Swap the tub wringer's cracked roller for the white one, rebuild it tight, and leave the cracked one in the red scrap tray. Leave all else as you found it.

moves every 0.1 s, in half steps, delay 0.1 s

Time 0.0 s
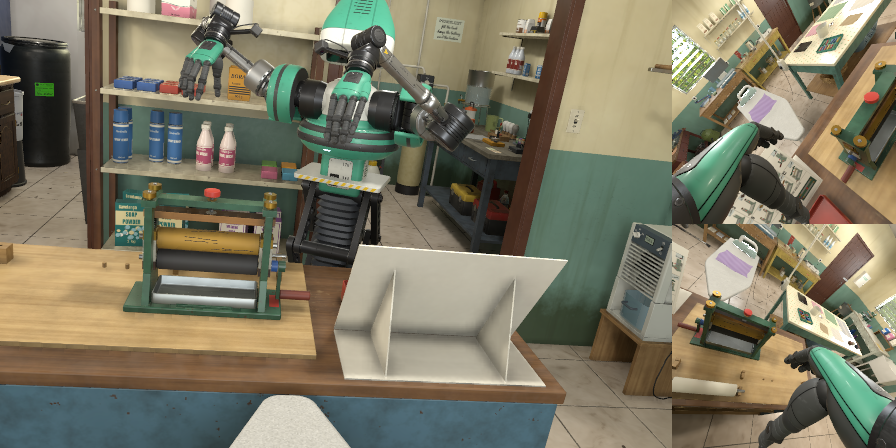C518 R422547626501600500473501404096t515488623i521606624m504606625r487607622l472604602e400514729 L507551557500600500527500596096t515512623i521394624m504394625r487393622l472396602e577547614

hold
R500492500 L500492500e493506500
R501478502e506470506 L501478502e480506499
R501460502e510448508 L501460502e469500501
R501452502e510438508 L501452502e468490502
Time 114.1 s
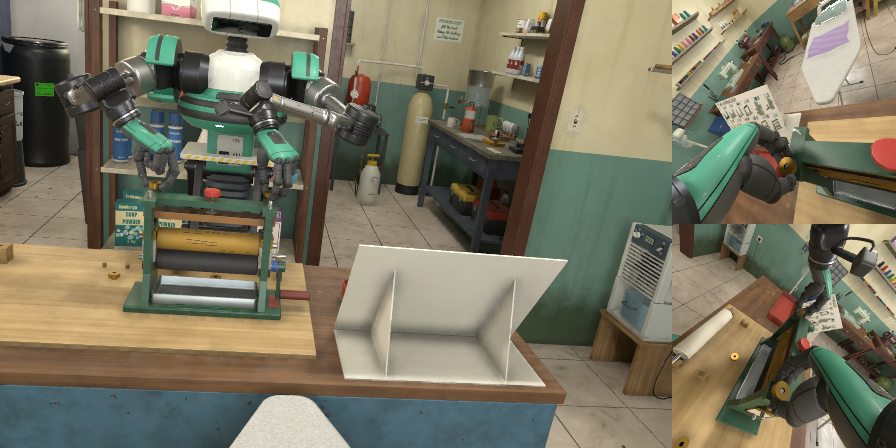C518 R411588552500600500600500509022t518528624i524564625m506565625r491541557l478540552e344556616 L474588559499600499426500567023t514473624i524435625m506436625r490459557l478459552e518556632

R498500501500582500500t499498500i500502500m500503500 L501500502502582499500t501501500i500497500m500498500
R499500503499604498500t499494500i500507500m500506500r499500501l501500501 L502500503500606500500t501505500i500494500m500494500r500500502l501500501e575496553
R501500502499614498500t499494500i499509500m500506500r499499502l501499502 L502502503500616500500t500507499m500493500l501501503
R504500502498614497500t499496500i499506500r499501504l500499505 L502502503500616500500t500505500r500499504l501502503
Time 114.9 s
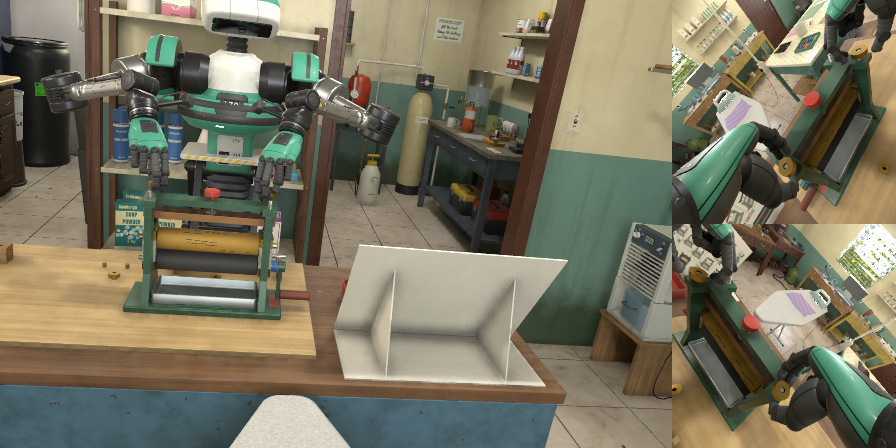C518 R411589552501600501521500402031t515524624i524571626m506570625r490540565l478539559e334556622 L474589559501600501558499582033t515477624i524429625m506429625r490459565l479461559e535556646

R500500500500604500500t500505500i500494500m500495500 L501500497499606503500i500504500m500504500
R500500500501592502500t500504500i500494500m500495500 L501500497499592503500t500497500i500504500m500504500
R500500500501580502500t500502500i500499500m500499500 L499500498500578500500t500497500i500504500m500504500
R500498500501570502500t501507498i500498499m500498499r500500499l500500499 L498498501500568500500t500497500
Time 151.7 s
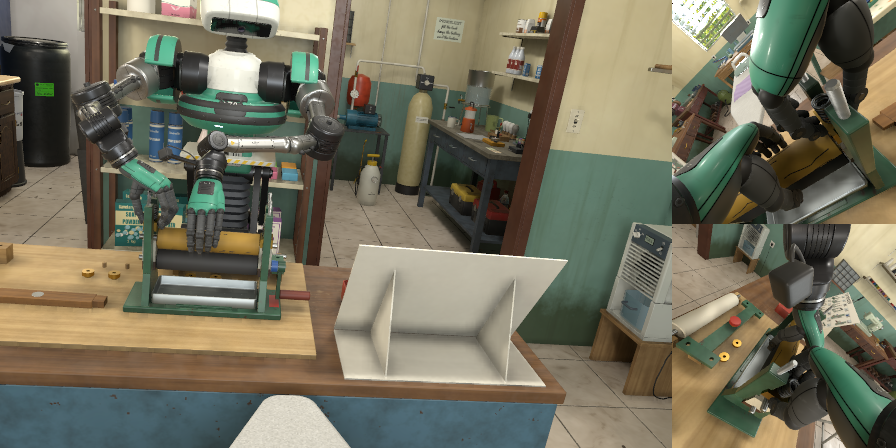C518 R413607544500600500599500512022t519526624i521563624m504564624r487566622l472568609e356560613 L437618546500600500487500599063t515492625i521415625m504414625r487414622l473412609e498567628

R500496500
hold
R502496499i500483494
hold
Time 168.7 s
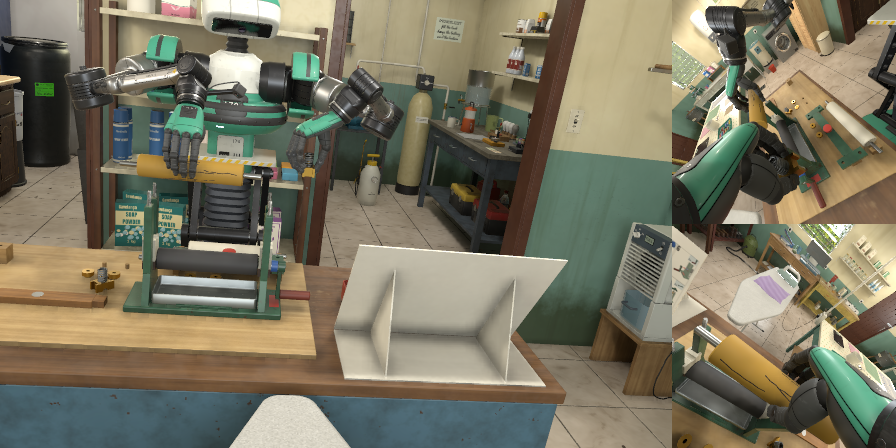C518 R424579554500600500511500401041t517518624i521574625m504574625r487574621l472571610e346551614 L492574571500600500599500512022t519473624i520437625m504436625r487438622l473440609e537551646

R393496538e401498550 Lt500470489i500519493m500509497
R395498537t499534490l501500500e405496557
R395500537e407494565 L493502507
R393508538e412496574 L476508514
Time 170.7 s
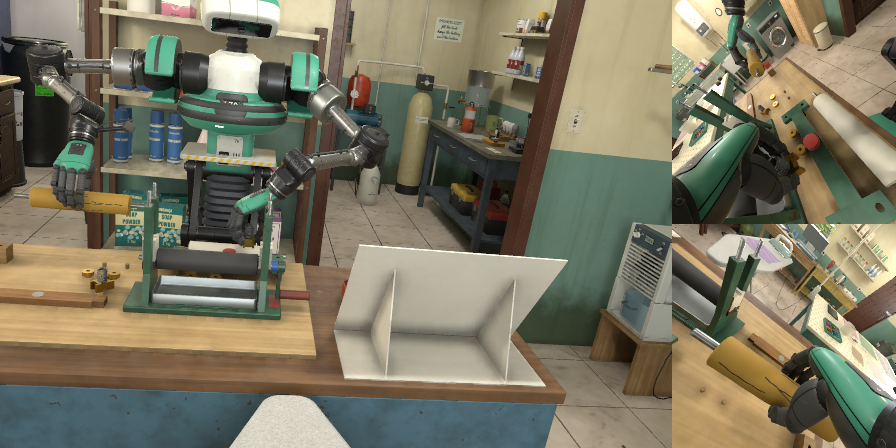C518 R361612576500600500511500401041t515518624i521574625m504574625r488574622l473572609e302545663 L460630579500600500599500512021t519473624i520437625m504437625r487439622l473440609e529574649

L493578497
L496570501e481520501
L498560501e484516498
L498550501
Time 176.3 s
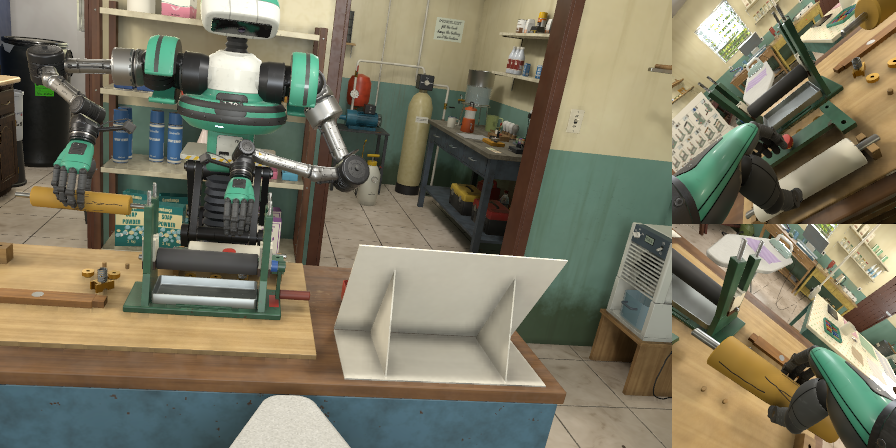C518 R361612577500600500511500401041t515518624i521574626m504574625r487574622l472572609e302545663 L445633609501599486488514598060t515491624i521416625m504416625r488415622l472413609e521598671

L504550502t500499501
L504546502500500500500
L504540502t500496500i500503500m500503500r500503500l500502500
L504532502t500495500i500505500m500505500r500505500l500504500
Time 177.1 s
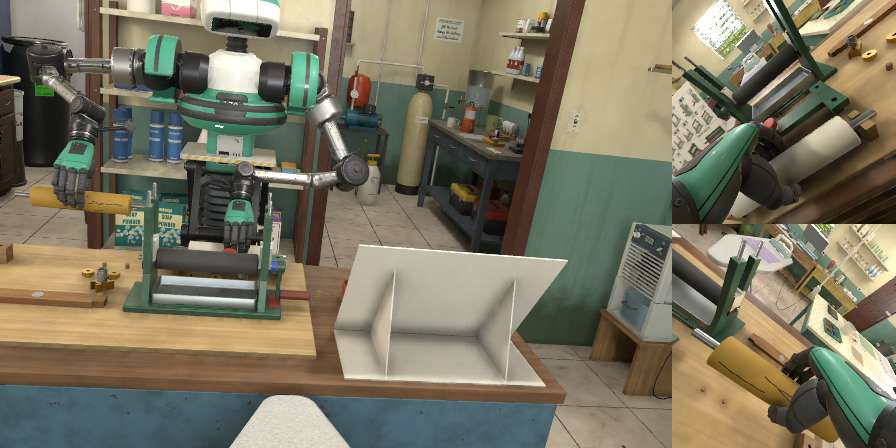C518 R361612577500600500511500401041t515518624i521574626m504574625r487574622l473572609e302545663 L446646609502599486488514598048t515484624i521422625m504421625r488421622l473419609e522599674

Lt500487498i500507499m500504500r500505500l500505500
Lt502472493i499516497m500507499
L500496500t503460486i499521495m500510497r500506499
L500484500r500506499
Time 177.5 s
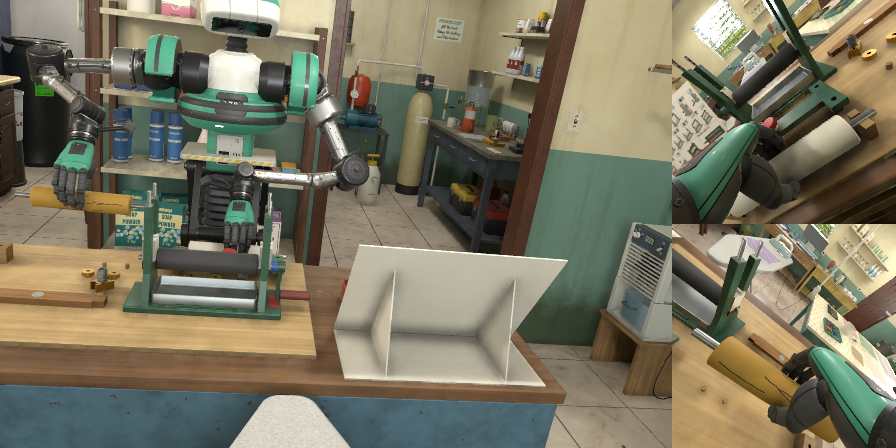C518 R361612577500600500511500401041t515518624i521574626m504574625r487574622l473572609e302545663 L446647609502599486488514598042t515482624i521425625m504424625r488424622l473424609e522599674

L502466499t504459485i499524494m500513497r500507498l500504500
L502442499
L501422497
L497408485500500500500r501505499
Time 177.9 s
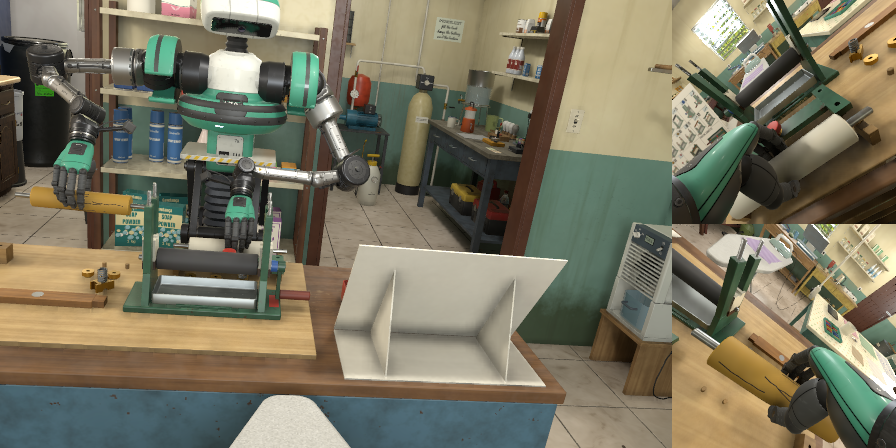C518 R361612577500600500511500401041t515518624i521574626m504574625r487574622l473572609e302545663 L446640609502599486488514598041t517481624i520425625m504425625r487425621l473428609e522598673

R502496503 L493402468503500501500t502460485i500523494m501511497e485490452
R516502509 L492400452506500501500t501462486i500522494e477486438
R532512519497500499500 L491400443507500500500t501463487i500521495m500510497r500504500
R550520531 L493400440507500500500
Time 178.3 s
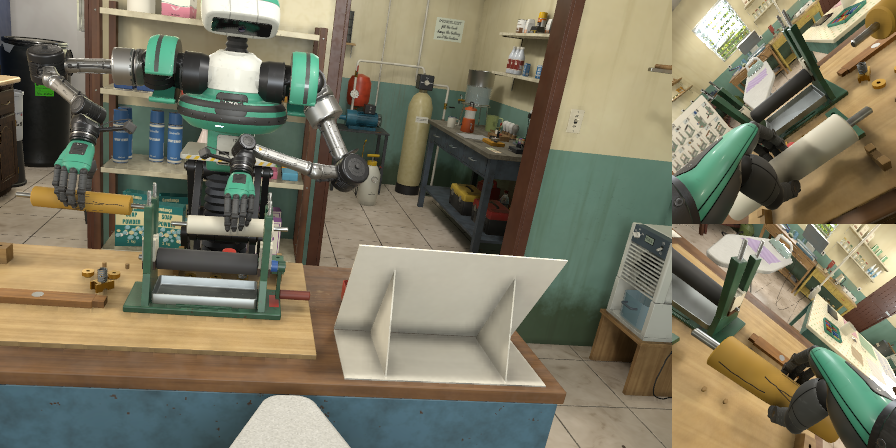C518 R364613578500600500511500401041t515518624i521574626m504574625r487574622l473572609e302546662 L445619600501599490488510599041t517481624i521425625m504425625r488425621l473428609e518596662

R560526539494500499500 L494402441506500501500t501464488
R573532547494500499500 L494402444506500501500t500464488r501505499
R581536552494500499500 L494402444506500501500e463464431
R587538554494498499500 L492402442506500501500e460456430
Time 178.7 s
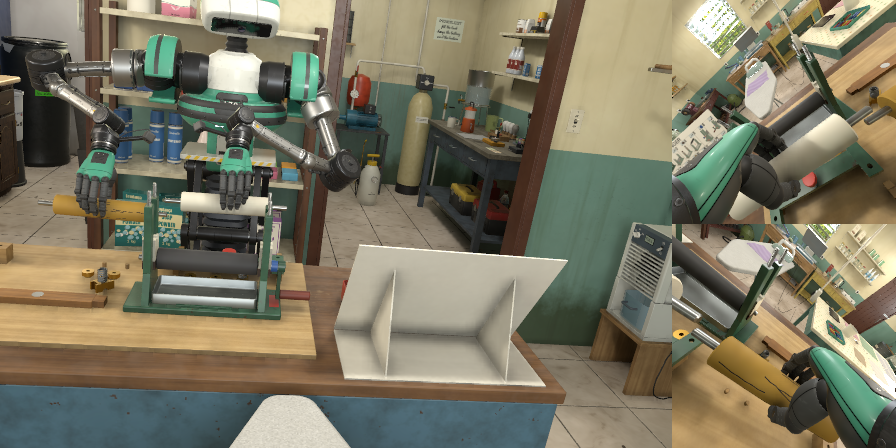C518 R375619585500600496511496401041t515518624i521574626m504574625r487574622l473572609e304552658 L443603590501600494488506599041t516481624i521425625m503425625r488425622l473428609e510591649

R588536552494498499500 L493402440504500499500e460450433
R591532549494500499500e538562453 L492406435504500499500t500465488i500520495r500505499e457446437
R595528544494500499500e547568449 L495414428506500501500e461442442
R599522539494500499500e559572448 L497434417e474436447
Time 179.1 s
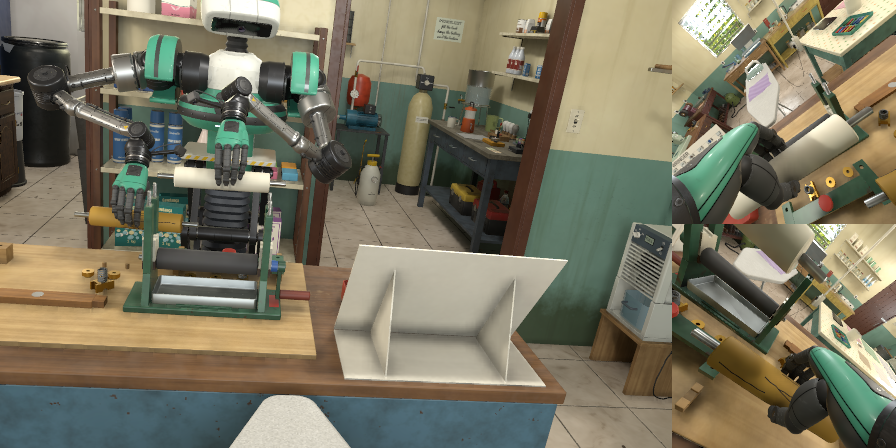C518 R395628596501600492511492401041t515518624i521574626m504574625r487574622l473572609e312564649 L442583575500600499488501599042t516481624i521425625m503425625r487425622l473428609e502580636

R601516535e569574451 L499454406e492420452
R603510532497500499500e578572452 L503474397e499418460
R605510530497500499500r500496500l499499500e588568455 L506492397e498426468
R604508529494500499500e593562459 L506526416e493462483
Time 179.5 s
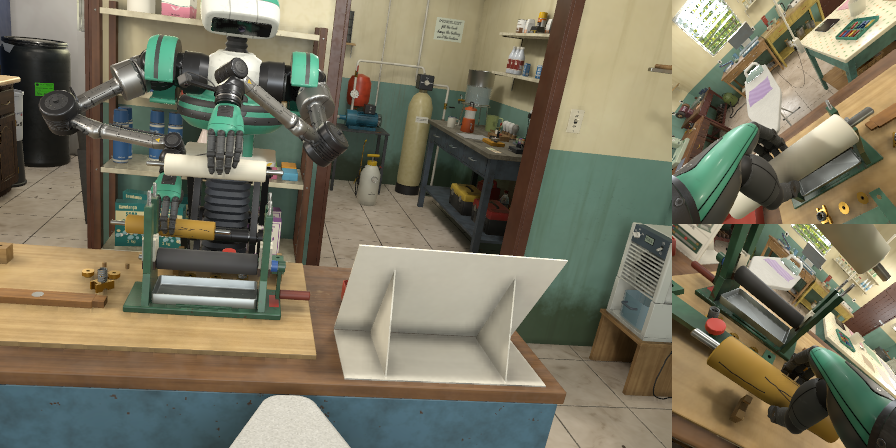C518 R413631601501600490511490401041t515518624i521574626m504574625r487574622l473572609e327579640 L442578558500600500488500599042t516481624i521425625m503425625r487425622l473428609e500565628

R602506530e596556467 L504554442e493496497
R596504527r500495499e591546475 L503576472e498524508
R587502526497500499500e586538481 L502580492497500499500e503534515
R576502523e578530486 L502576503e506536516
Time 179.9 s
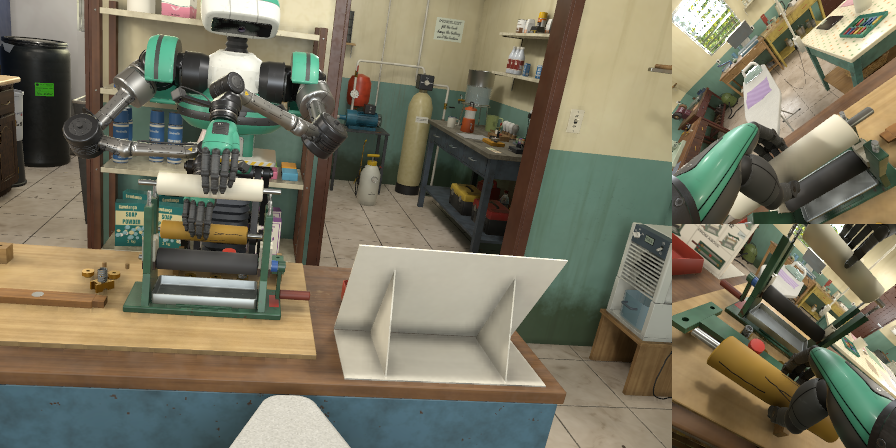C518 R432634606501599488511488401041t515518624i521574626m504574625r487574622l472572609e345589634 L442589547500600500488500599042t516481624i521425625m503424625r487425622l473428609e499567628

R567506520e567524491 L501566504e505530514
R549514515499498498500e549518498 L499552503e503522512
R533522509e533514502 L499542503e501518509
R514526507e516510506 L498532504e500514507
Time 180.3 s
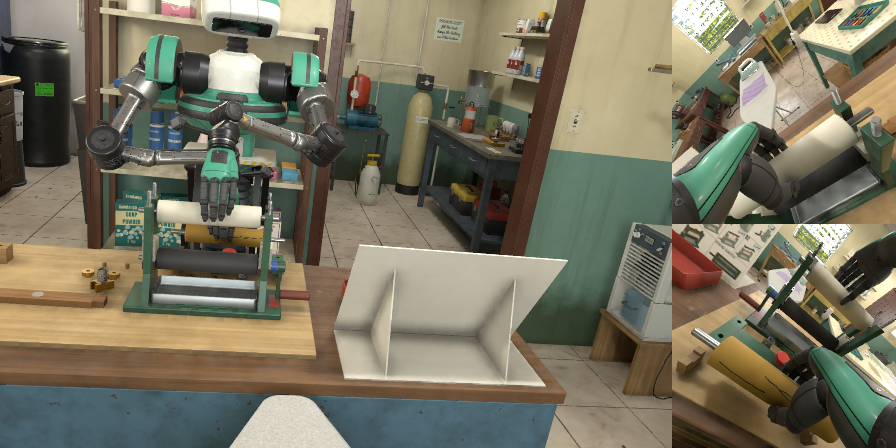C518 R445637609501599487511487402041t515518624i521574626m504574625r487574622l472572609e356593634 L443604547500600500488500599042t516481624i521425625m503424625r487425622l473428609e500572631

R506522506e508506504 L498522504e501510504
R501510504 Le499502503
R499500503 L499498503
L499494503
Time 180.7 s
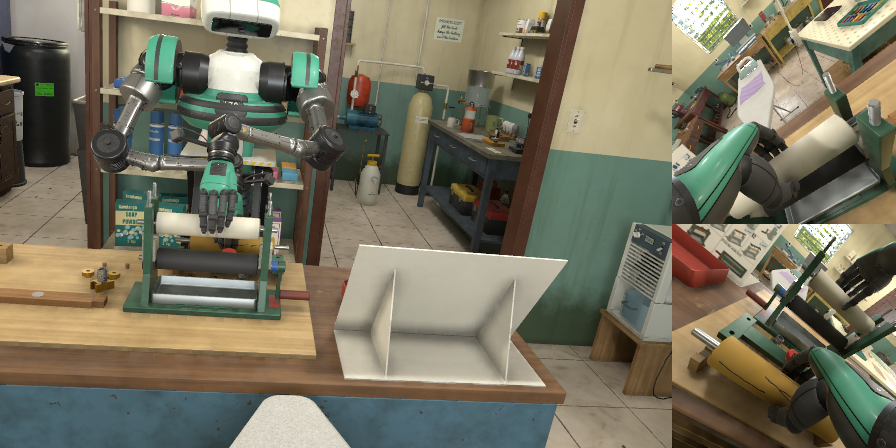C518 R446641610502599487511487402041t515518624i521574626m504574625r487574622l472572609e357594634 L443607547500600499488501599042t516481624i521425625m503424625r487425622l473428609e500574632

hold
Lt499465488m501510497
Rt499532491r501495499l501499500
hold
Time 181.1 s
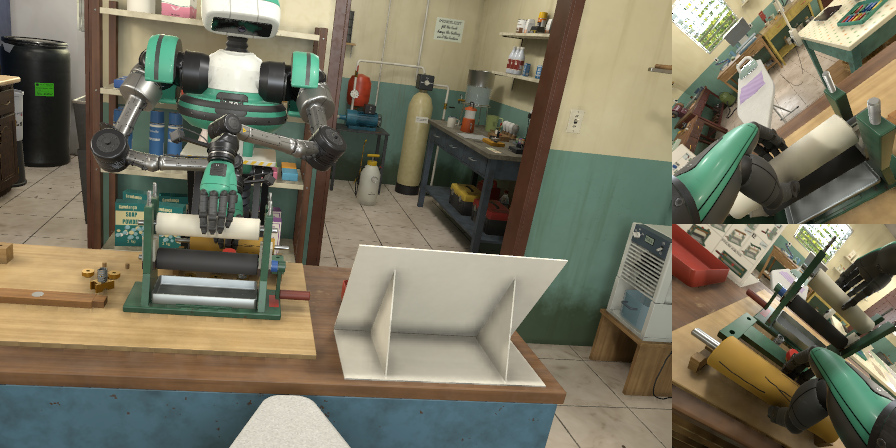C518 R446641610502599487511487402041t515518624i521574626m504574625r487574622l473572609e357594634 L442607547500600499488501599042t515481624i521425625m504424625r487424622l473428609e500574632

hold
hold
L498492504
hold
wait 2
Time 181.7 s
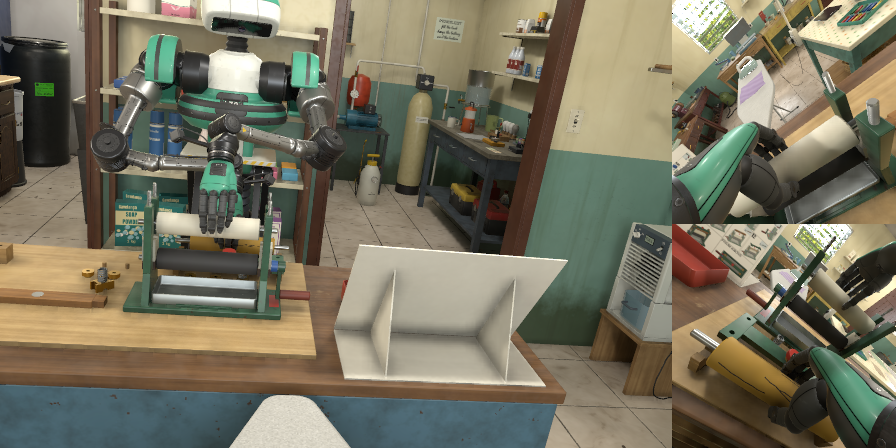C518 R446641610502599487511487402041t515517624i521574626m504574625r487574622l473572609e357594634 L442607547500600499488501599042t515481624i521425625m504424625r487424622l473428609e499574632

R499498503 L503500505502500496500
R498500501 L508508504502500492500t501465488m501511497l499502500
R498504501 L505512504502500492500
R500506500 L501508502
R498508501 L492502503l500500499
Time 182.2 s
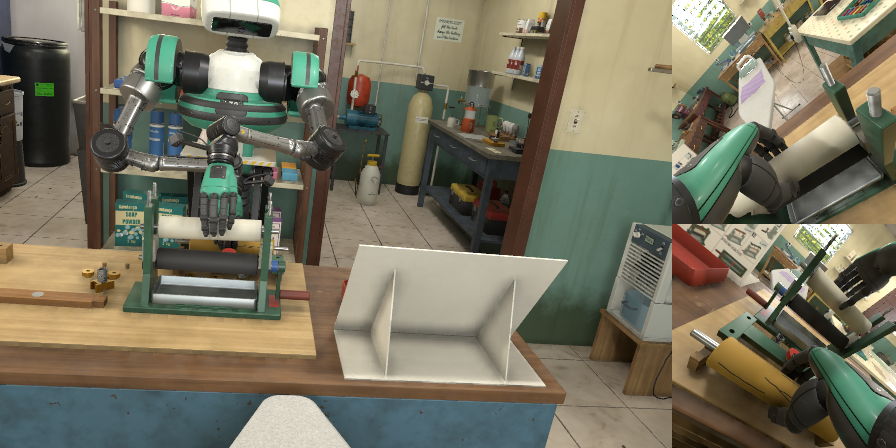C518 R446642609502599487511487402041t515517624i521574626m504574625r487574622l473572609e357594635 L443610548504600501488500599042t515481624i521425625m505424625r487424622l472429609e499574632

R497508499499500498500 L489498502
R497508499 L491502501499500503500
R498506501499498498500 L498506501499500506500
R499504503 L502510503498500508500
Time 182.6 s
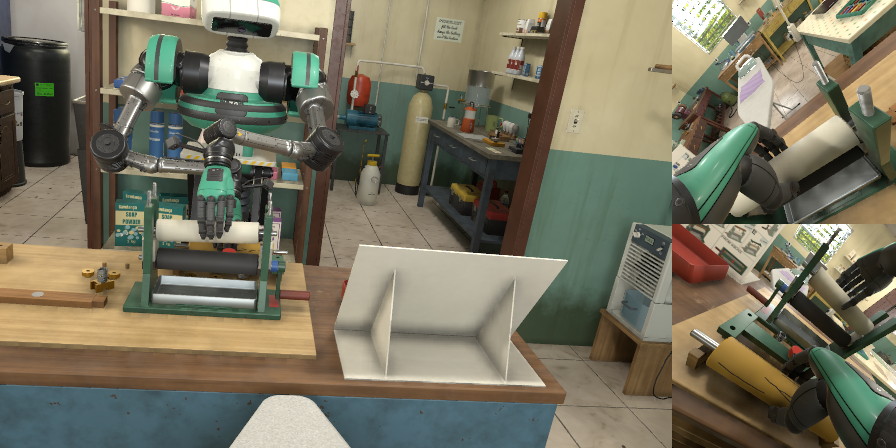C518 R446645609503599486512486402041t515517624i521574626m504574625r487574622l473572609e356594635 L442611548503600501488500599042t514481624i521425625m505424625r487424622l472428609e498575632

R498502501 L504510502498500508500
R498502501 L504512502
R498504501t500524494i500489498m501493498r500496500l499499500 L502516503t501472493i499515497m500508498r500504499
R498506501t500508499i500496500m500498500r500499500 L499512503t500490498i500505499m500503499r500501500
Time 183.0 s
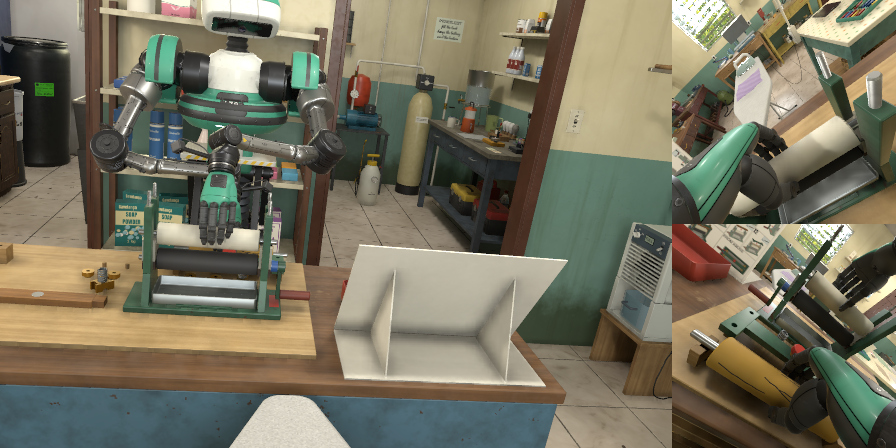C518 R445647609503599486512486402041t515517624i521574626m504574625r487574622l473572609e356595636 L443615548499600500488500599042t514481624i521425625m505424625r487424622l472428609e500577634

R500506500t500499500i500501500m500501500r500501500l500501500 L501508502t500501500i500499500m500499500r500499500l500499500
Ri500501500m500501500r500502500l501502500 Lt500501500i500499500l500498500
Rt500499500i500502500m500502500r500502500l501503500 Lt500501500i500498500m500498500r500498500l500497500
Rt500499500i500503500m500503500r500503500l500503500 Lt500501500i500498500m500498500r500497500l500497500
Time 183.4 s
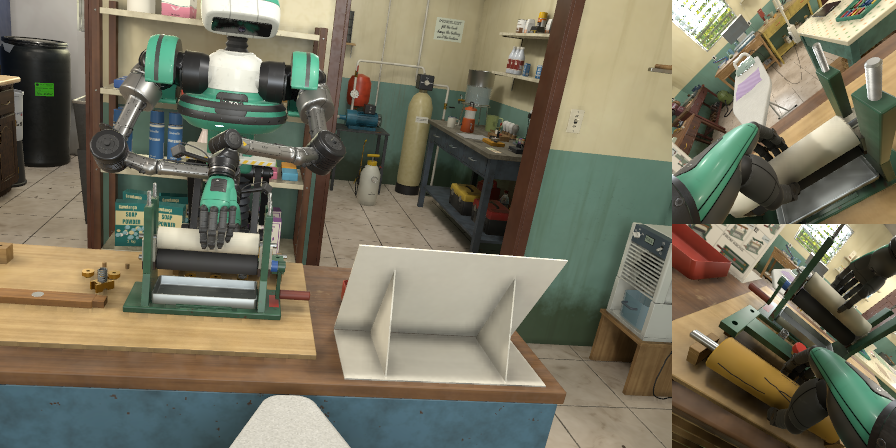C518 R446647609503599486512486402046t515515625i521576626m504576625r487576622l474574609e356595636 L443616548499600500488500599047t515484624i521422625m504422625r487423622l472426609e500577634

Rt500495500i500505500m500506500r500505500l500507500 Lt500506500i500495500m500494500r500494500l500493500
Rt500493499i500507499m500508500r500508500l500509500 Lt500509500i500492500m500491500r500492500l501489501
Rt500496500m500505500r500506500l500507500 Lt500506500i500495500m500494500r500495500l501492501
Rt500499500i500503500l499505500 Lm500499500
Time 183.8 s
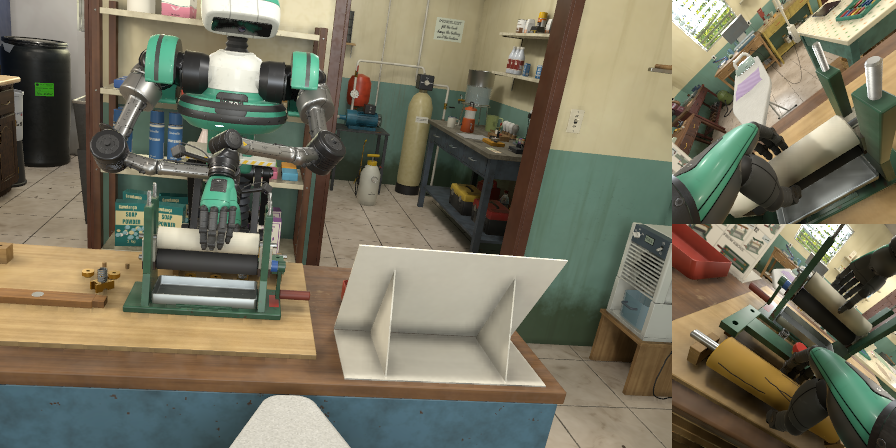C518 R446647609503599486512486402058t515509624i521582625m504583625r487583622l474582609e356595636 L443616548499600500488500599060t515491624i521416625m504415625r487415622l473416609e500578634

Rt500501500l499503500 L500502500l500498500
hold
Rt500501500 Lt500499500
hold
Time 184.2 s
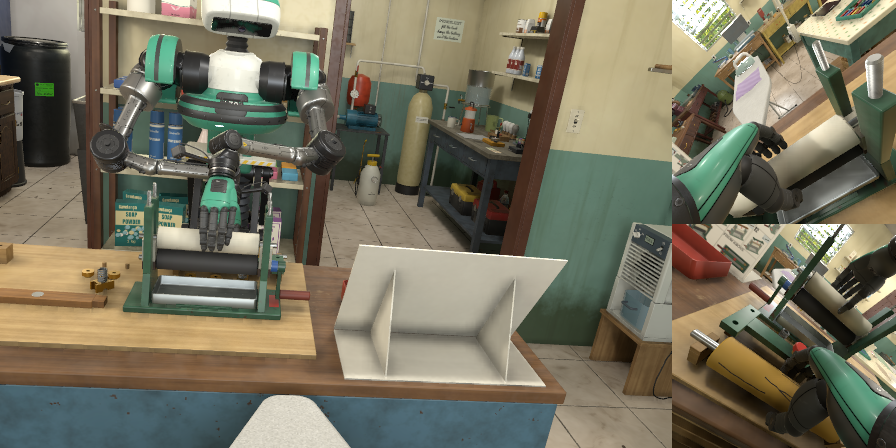C518 R445647609503599486512486402058t515510624i521584626m504584625r487584622l473586609e356595636 L443616548499600500488500599061t515491624i521415625m504415625r487415622l473413609e500578634

hold
R500480500 L501480502
R498456501 L501458504
R494432499e492482481 L501432509e512476489
R486424493502500499500t500503500i500497500m500497500r501497500l500498500 L503422515500504500500t500497500i500503500m500503500r500502500l500502500e517474489
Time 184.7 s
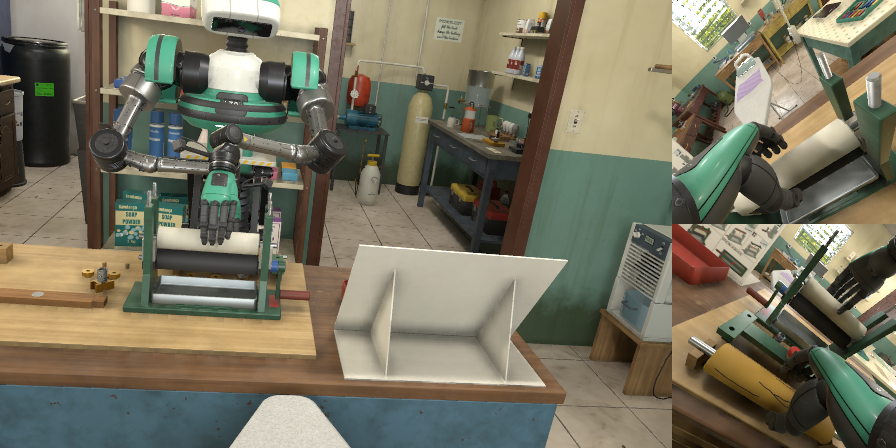C518 R445640609503599486512486402058t515510624i521584626m504584625r487584622l473586609e355593635 L443609549499600500488500599061t515491624i521415625m504415625r487415622l473413609e501575633

R460428476506494501500t500505500i500495500m500495500r501495500l500496500 L509430528500518500500t500495500i500505500m500505500r500505500l500504500e536480500
R431444462508490504500t500505500m500495500l500496500 L512448540500536500500t500495500i500505500m500505500
R409462448508486504500i500498500m500499500r500496500l500496500 L518470548499554498500t500496500i500505500m500505500r500505500l499504500
R403476445509486503500t501516498i500492499m500496499 L520486554500564500500t500496500i500502500m500501500
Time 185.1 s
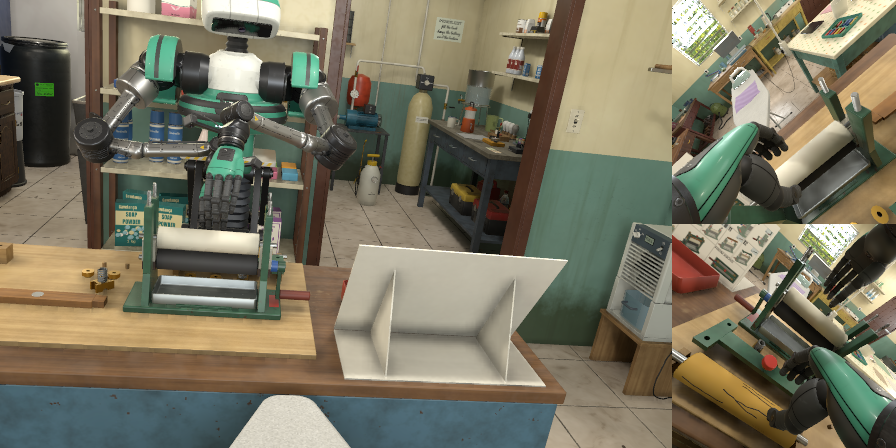C518 R431628601502600491519491402048t515516624i521579626m504579625r488579622l473580609e342585633 L446598557500600499515501599049t515485624i521422625m504422625r487421622l473419610e510573635

R401484443509486503500t500501500i500498500m500499500 L522498558502570499500t501483498i500509499m500504499l500502500
R403486442509486503500t501512498i500493499m500495500e410430524 L523504559502570499500t500499500i500501500m500501500
R404488437509486503500t499494501i500503501m500500501 L525508558500570500500
R407492430509484503500i500503500 L524514554500570500500
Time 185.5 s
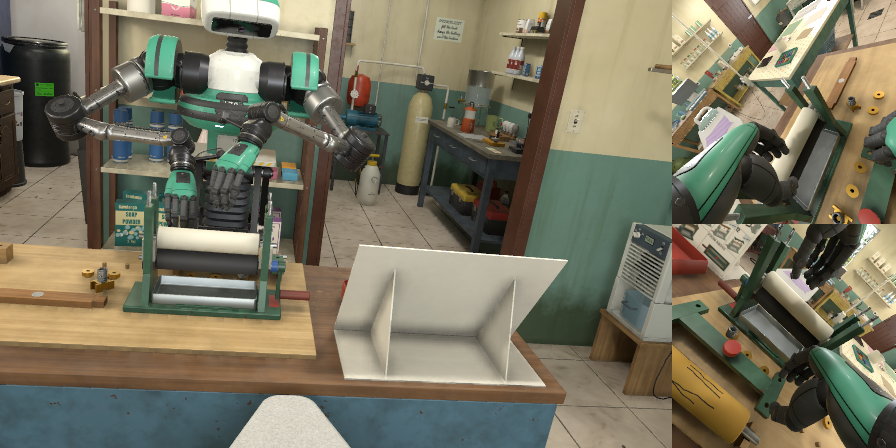C518 R412626589501600498529498404038t515522624i521575626m504576625r488578622l473580609e324572637 L450599568500600499559501581044t515482624i521424625m504423625r487422622l473420609e522574643

R414498426508472504500m500502500 L524522549500570500500
R419500419504460502500 L522534543502570499500
R425504413500454500500 L526560535503568501500
R430506410500454500500 L526582528501566502500
